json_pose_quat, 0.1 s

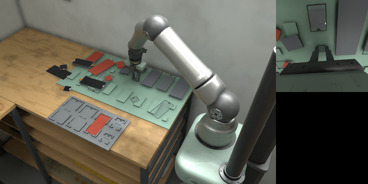R 563 -259 19, 2 0 -100, -100 -1 -2, 22. Base. Camera -19 728 990, 36 -63 -69, -87 -49 -1
{"arm": {"position": [0.563, -0.259, 0.019], "rotation": [0.006, -0.711, 0.703, -0.006], "gripper": 0.022}, "base": [0.000, 0.000, 0.000]}

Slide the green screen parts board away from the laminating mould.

{"arm": {"position": [0.541, -0.260, 0.019], "rotation": [0.000, -0.716, 0.698, 0.001], "gripper": 0.013}}
